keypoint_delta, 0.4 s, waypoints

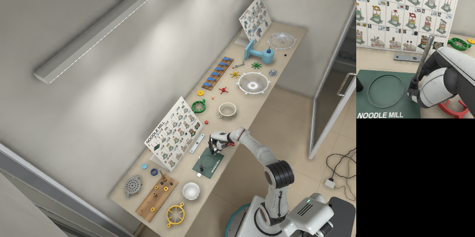R 2 1488 807, -30 93 -23, -59 1 81, 3, tips 22 49 176, 22 83 178, 9 64 89, -15 61 79, -31 59 72. Base. Camera 1527, -13 80 59, 99 16 0

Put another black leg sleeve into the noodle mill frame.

R500501500503501496498501503t500497500i499503500m500499501r500501500l501500500
